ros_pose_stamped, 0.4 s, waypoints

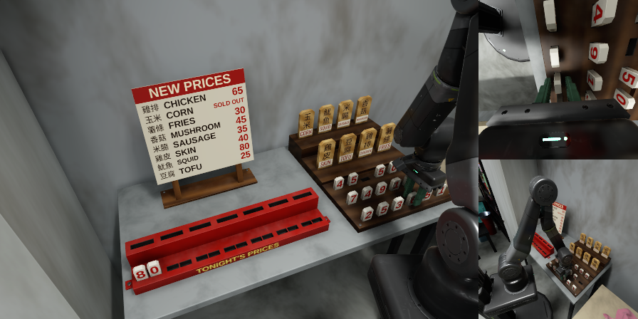R 375 -54 15, 0 0 -100, 93 36 0, 28. Base. Camera -294 399 685, 79 5 -61, 3 -100 -5
pose: {position: {x: 0.3747, y: -0.0544, z: 0.0149}, orientation: {x: -0.566, y: -0.824, z: 0.001, w: 0.001}}
gripper: {position: 0.0282}
base: {forward: 0.0000, left: 0.0000, turn_left: 0.000}

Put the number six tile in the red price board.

pose: {position: {x: 0.3747, y: -0.0549, z: 0.0144}, orientation: {x: -0.566, y: -0.824, z: 0.002, w: 0.001}}
gripper: {position: 0.0002}
base: {forward: -0.0002, left: 0.0000, turn_left: 0.000}
